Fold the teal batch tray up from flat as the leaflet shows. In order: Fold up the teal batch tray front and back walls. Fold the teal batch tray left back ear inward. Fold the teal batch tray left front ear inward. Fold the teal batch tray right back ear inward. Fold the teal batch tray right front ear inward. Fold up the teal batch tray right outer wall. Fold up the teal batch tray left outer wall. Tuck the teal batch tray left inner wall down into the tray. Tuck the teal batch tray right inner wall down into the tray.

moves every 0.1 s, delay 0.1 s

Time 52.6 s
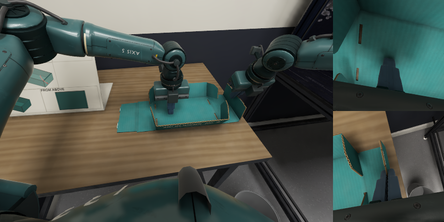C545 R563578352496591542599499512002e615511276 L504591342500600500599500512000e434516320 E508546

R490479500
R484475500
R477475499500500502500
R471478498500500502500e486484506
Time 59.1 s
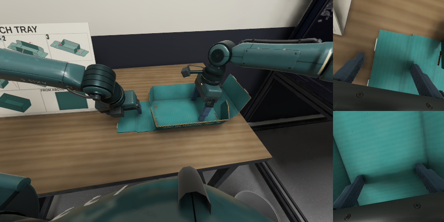C545 R529589345483598498488500599100e593523297 L463590339499591542599495512090e394515301 E508546

L509505502e509496507
L513505502
L516504502
L516504502
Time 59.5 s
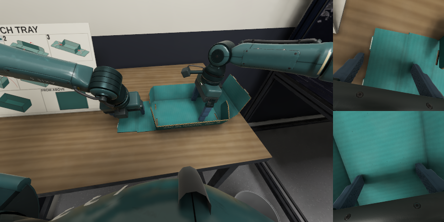C545 R529589345483599498488500599100e593523297 L466590340497590543599497513089e398513304 E508546

L511504502
L507504502
hold
hold
L507501502
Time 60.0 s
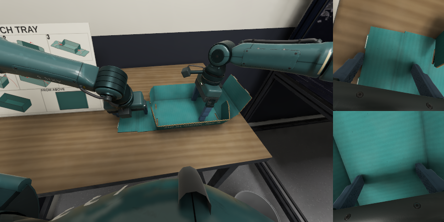C545 R530589345483599498488500599100e594523297 L467590340497590543599497513092e400513305 E508546

L507497502
L507492502
L507487502
L509485502
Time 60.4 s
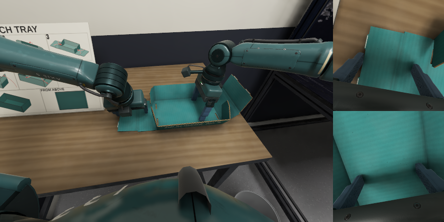C545 R530589345483599498488500599100e594523297 L468588340497591542599497513092e400512305 E508546

L511484502
L513484502
L514486502
L515489502
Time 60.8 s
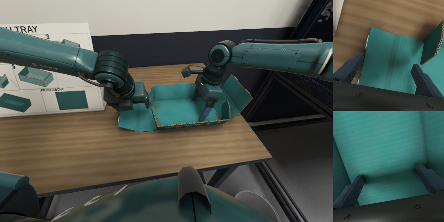C545 R530589345483599498488500599100e594523297 L470581341497591542599497513092e401510305 E508546

L514492502
L511496502
hold
hold
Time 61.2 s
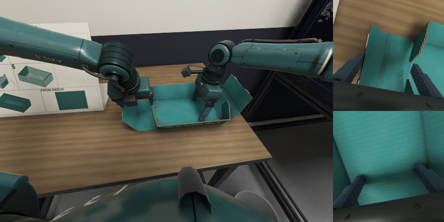C545 R529589345483599498488500599100e593523297 L474578341498591542599496513090e404507306 E508546

hold
L500502501500500500460
L498503501500500501460
L497503500500501501460
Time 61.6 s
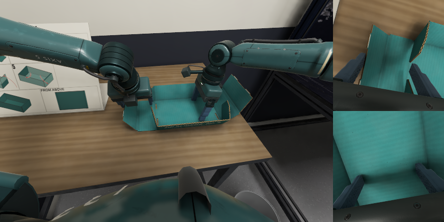C545 R530589345483599498488500599100e593523297 L473579341497590543599497513076e404507306 E508546

L497503500499501501460
L497504500499500502460
L498504501499500502460
L499503501500500501460
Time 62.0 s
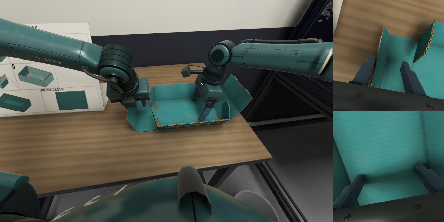C545 R530589345483599498488500599100e593523297 L472579341495591542599500513045e404508306 E508546

L500501501500500500460
hold
hold
hold
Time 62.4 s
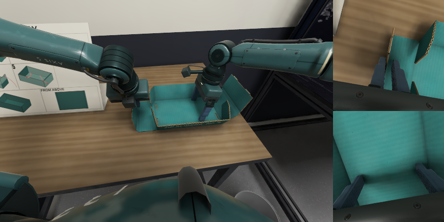C545 R530589345483599498488500599100e593523297 L471580341494590542599500513004e404508306 E508546

hold
hold
L501500500
L502494500
L504486501
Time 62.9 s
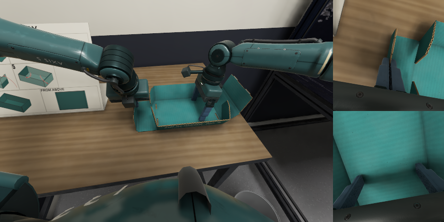C545 R530589345483599498488500599100e593523297 L471579341494590542599500513002e404507305 E508546

L509478501e505487497
L514474502e510484498
L522475503e516485502
L528478503500501499500e522487506
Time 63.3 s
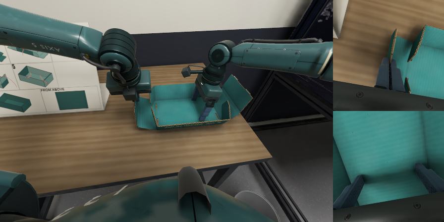C545 R530589345483599498488500599100e594523297 L474571341493591542599501513002e406503305 E508546

L533485504500501501500e531488509
L535492504499501503500e539491512
L533500504499501506500e543493512
L527505504499501508500
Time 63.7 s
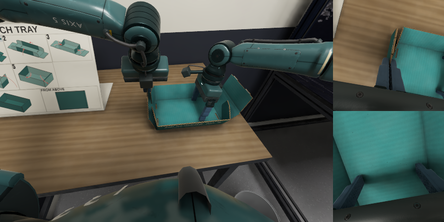C545 R530589345483599498488500599100e593523297 L486563343489590541599506513002e419497308 E508546

L516507502499501506500
hold
hold
hold
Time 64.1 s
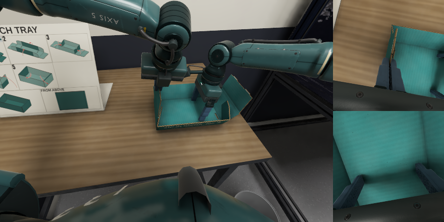C545 R529589345483599498488500599100e593523297 L493563344481590540598515513002e431496311 E508546

hold
hold
hold
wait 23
L496503500500501496514
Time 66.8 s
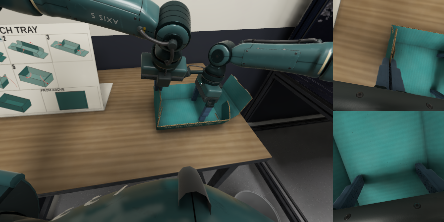C545 R530589345483599498488500599100e593523297 L493563344482590540598514513002e431496311 E508546

L491497499501501494500
L485481499501500494500
L479467498501500495500
L467477497500500496500
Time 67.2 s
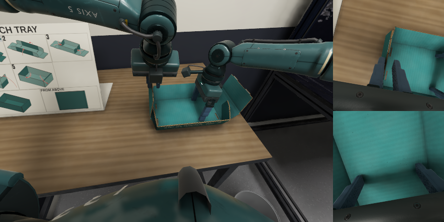C545 R529589345483599498488500599100e593523297 L487556342489590542599507512016e420494307 E508546

L456495496500500496500
L450507496500500496500e447515477
R498508499 L453513495500500497500
R500499500 L467527497500500498500
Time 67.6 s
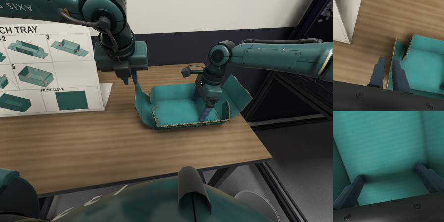C545 R530589345483599498488500599100e594523297 L470556341494591542599501512016e404498300 E508546

R501486500500500500500 L482538498
R504469502501500498500 L493528499
R506456501501500496500 L498510499
R509454501501500494500e495473495
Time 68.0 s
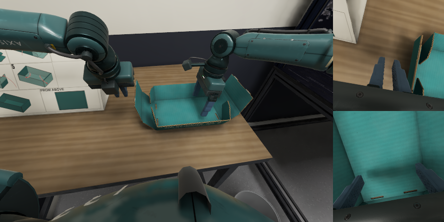C545 R531581345485599498487500599100e594520296 L463567339495591542599500512016e394506297 E508546

R514458502500500493500e495474494
R526471504500500493500e503482492
R537487505501500493500
R537508504501500494500
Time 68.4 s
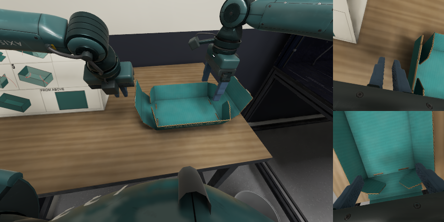C545 R541566347496600499487500599100e595510292 L463567339495591542599500512016e394506297 E508546

R529521503500500496500 L500501500
R515523501500500498500
R503517500
R498509499
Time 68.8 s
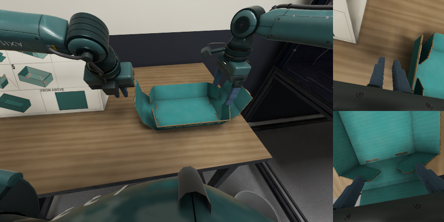C545 R549572348500600500488499599100e598513291 L463567339495591542599500512016e394506297 E508546

R498509499
hold
hold
R496514499499500500460 L507504502500500497539
R493518498499500500460 L515507503501500494500
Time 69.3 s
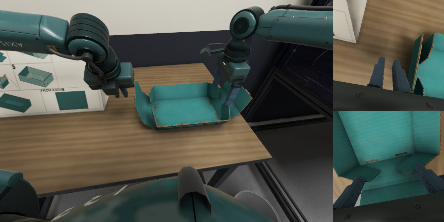C545 R548572348500600500488500599100e598513292 L463567339495591542599500512016e394506297 E508546

R492519498499500500460 L526501504501500492500
R492518498499500500461 L534493505501500491500e516493510
R493516498 L538492505501500490500e519492511
R495512499 L536496505501500490500e517496511
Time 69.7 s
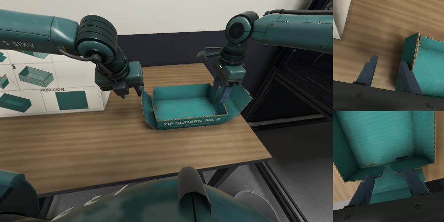C545 R546575347501600501488499599050e597514293 L473567341504590543599490512047e398506301 E508546

L531504504501500491500
R498508500 L526511504501500492500
L521516503500500494500
L517519503
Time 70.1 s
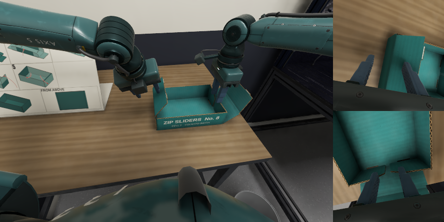C545 R545576347501600501488499599038e597514293 L487569343516588545596476513054e406507307 E508546

L513520502500501499500
L509520502
L504520501
L501519501499500503500
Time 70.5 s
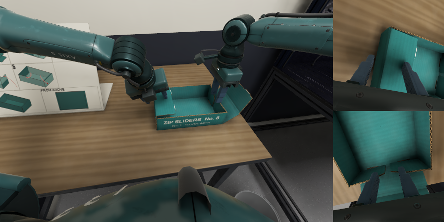C545 R545576347501600501488499599038e597514293 L491575343518587545596474512055e409509310 E508546

L497516500498500509500
L495513500498500514500
L493513500498500516500e526491507
L492513500498500516500
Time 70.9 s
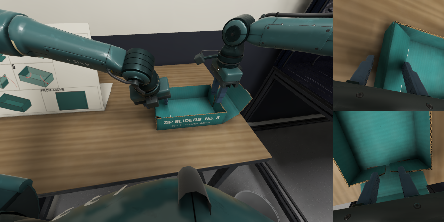C545 R545576347500600501488499599038e597514293 L491582343506590544598488512055e418509313 E508546

L495508500499500511500
hold
hold
L499501501499500500500
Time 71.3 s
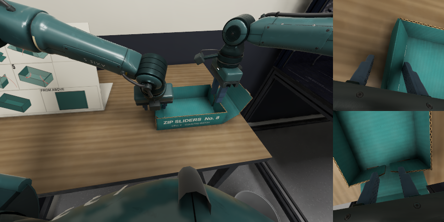C545 R545576347500600501488499599037e597514293 L489584343495590543599500512055e422507314 E508546

hold
L500501501
R500508500499500500505 L500501502501500500460
R501507500e499501501 L499501509505500501460
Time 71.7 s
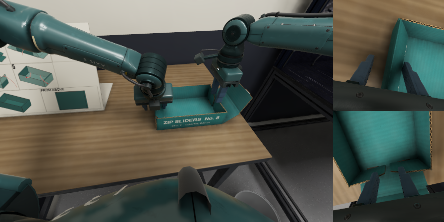C545 R545576347500600501488499599037e597514293 L489584343495591542599500512055e422507314 E508546

R502507500 L498502516509500501460
L497503513511499502462
R502508500 L498504505512499502500
L498503502511500502500
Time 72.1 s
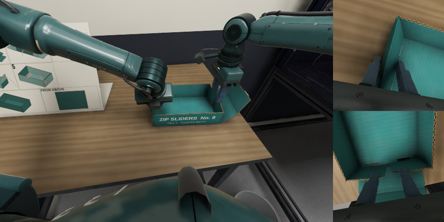C545 R545575347500600501488499599041e597514293 L489584347495586552599499512027e423507315 E508546

L500503501509500502500
R501508500498500501500 L501504501508499502500
L502503501507498502500
L501503502
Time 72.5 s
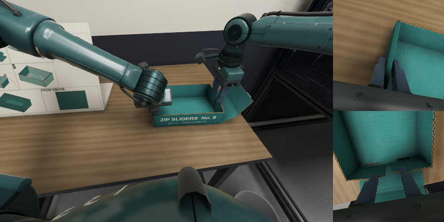C545 R545575347500600501488499599042e597514293 L488584347495578562599498510013e424507315 E508546

L501503502503498502500
hold
hold
hold
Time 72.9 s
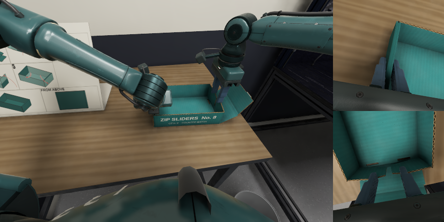C545 R546575347500600501488499599043e597514293 L488584347494576564599499510011e425507315 E508546

L500507502501498502505
L499511502
L499515502
L499518501
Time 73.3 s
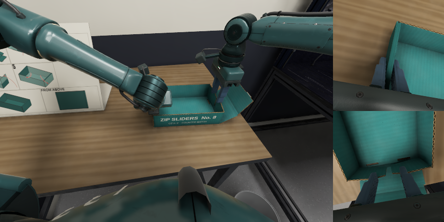C545 R545575347500600501488499599043e597514293 L488584347494575565599499511011e425507316 E508546

L499518501
R500509500 L500518501
L500519501
L500520502500498501500
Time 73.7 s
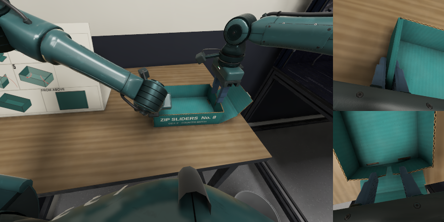C545 R546575347500600500488500599042e597514293 L488587347494576565599499511010e426509316 E508546

hold
hold
hold
R499490500502514503474 L500512502502500501500
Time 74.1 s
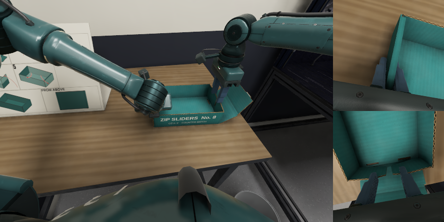C545 R546575347500600501488499599042e597514293 L488588347493577564599499512010e426510317 E508546

R500474500505528507500e511484487 L500508501501500501500
R503468501507535509500e516482482 L500507501
R508476501506535508500e517487482
R511483502506535508500e518492482
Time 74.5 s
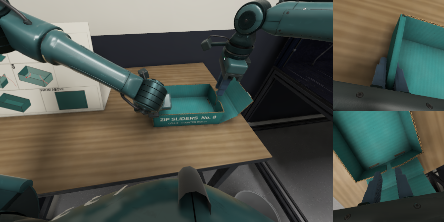C545 R546567347494600508520494598022e601509288 L487588347494577563599499512010e425509316 E508546

R513487502507535508500e518493481
R516489503507535508500e517493480
R520490504507534508500e516494480
R527492505507534507500e516496480
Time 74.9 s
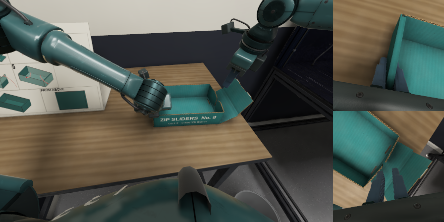C545 R552560347490597524570490570016e610506279 L488588347494577563599499512010e425509316 E508546

R533493506508535506500e516497480
R536495507508535505500e514497481
R536499507507533505500
R529517506505525504500
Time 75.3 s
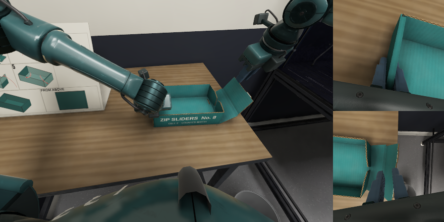C545 R566557350498592539596492526016e616505271 L488588347494577563599499512010e425509316 E508546

R519534504503515502500
R509529502501507501500
hold
hold
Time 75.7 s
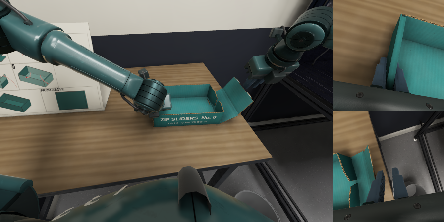C545 R573567351503591542600494506016e618509270 L487588346494577563599499511010e425509316 E508546

hold
R490502500500500506539
R479503500500500512500
R469498499499500513500e497500504
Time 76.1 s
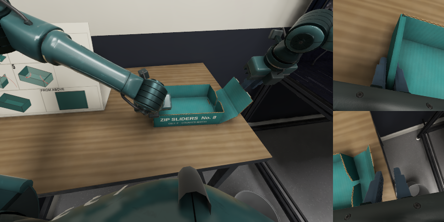C545 R569567351495591542600503506031e619510270 L488588346494577563599499511010e425509316 E508546

R464492499499500511500e492495508
R461491499499500510500e491496510
R463497499499500510500e492498510
R469505499500500509500e494502509
